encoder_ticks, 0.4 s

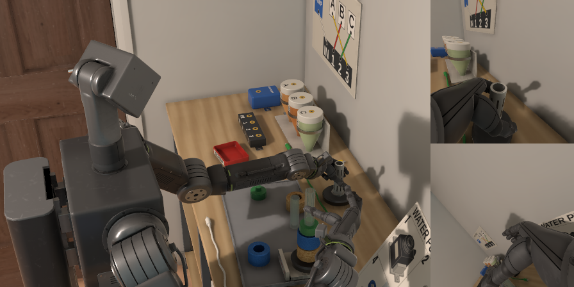R joints 19 29 -12 117 -88 42 -139, 488 -63 1164, -13 99 1, 98 13 15, 81, tips 13 -10 103, 18 89 104, 3 90 105, -11 90 102, -24 88 86. L joints 37 19 -14 56 -6 -38 97, 731 348 892, 68 -31 -67, -41 -91 0, 49, tips 13 -9 104, 20 -70 106, 6 -70 105, -8 -34 58, -18 -32 50. Torso joints 779. Camera -9 -1100 2014, 21 83 -52, 96 -27 -5
2259,2374,1906,3382,1052,2521,470,81,13,-10,103,18,89,104,3,90,105,-11,90,102,-24,88,86,2474,2268,1892,2683,1984,1610,3149,49,13,-9,104,20,-70,106,6,-70,105,-8,-34,58,-18,-32,50,779

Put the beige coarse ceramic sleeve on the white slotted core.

2258,2374,1907,3382,1052,2521,469,81,13,-10,103,18,89,104,3,90,105,-11,90,102,-24,88,86,2334,2345,1934,2942,2043,1500,3137,73,13,3,104,20,-82,106,6,-82,105,-8,-33,56,-18,-32,49,779
